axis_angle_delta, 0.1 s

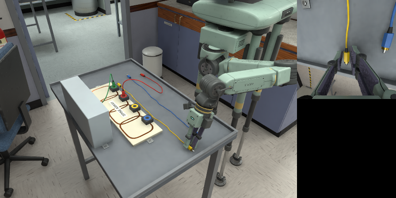R 659 216 863, 31 -4 -95, -94 13 -32, 20. Base. Camera 1192 580 1531, -54 -61 -59, -74 67 -2

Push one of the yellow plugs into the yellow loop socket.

position: 0.1 0.0 -0.3; rotation: -0.11 -0.99 -0.06 0.1; gripper: 0.0
base: 0.0 0.0 0.0
